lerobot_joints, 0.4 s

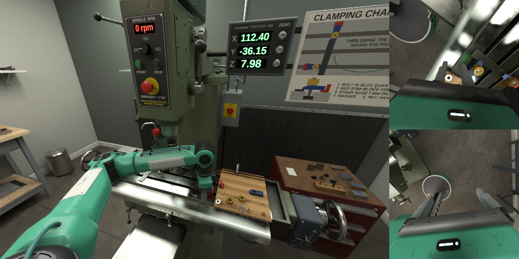R joints 162 71 -124 110 -57 115 -140, 393 -424 380, 0 0 -100, 0 -100 0, 110. L joints 69 52 -67 116 81 -101 7, 520 249 58, 1 1 -100, 79 61 1, 34. Torso joints 676. Base. Head 32 24. Camera 133 48 552, 77 49 -41, 53 -85 0
{"right_j1.pos": 161.9, "right_j2.pos": 71.0, "right_j3.pos": -123.9, "right_j4.pos": 110.4, "right_j5.pos": -57.2, "right_j6.pos": 115.4, "right_j7.pos": -139.9, "right_grip.pos": 100, "left_j1.pos": 69.1, "left_j2.pos": 52.1, "left_j3.pos": -66.9, "left_j4.pos": 115.6, "left_j5.pos": 80.5, "left_j6.pos": -101.0, "left_j7.pos": 7.3, "left_grip.pos": 31, "t1.pos": 676.0, "forward.pos": 0.0, "left.pos": 0.0, "turn_left.pos": 0.0, "pan.pos": 32.0, "tilt.pos": 23.9}

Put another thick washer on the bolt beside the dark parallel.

{"right_j1.pos": 161.9, "right_j2.pos": 71.0, "right_j3.pos": -123.8, "right_j4.pos": 110.5, "right_j5.pos": -57.1, "right_j6.pos": 115.4, "right_j7.pos": -139.8, "right_grip.pos": 100, "left_j1.pos": 70.7, "left_j2.pos": 43.9, "left_j3.pos": -68.3, "left_j4.pos": 109.6, "left_j5.pos": 79.0, "left_j6.pos": -101.9, "left_j7.pos": 2.6, "left_grip.pos": 31, "t1.pos": 676.0, "forward.pos": 0.0, "left.pos": 0.1, "turn_left.pos": 0.0, "pan.pos": 32.0, "tilt.pos": 23.9}
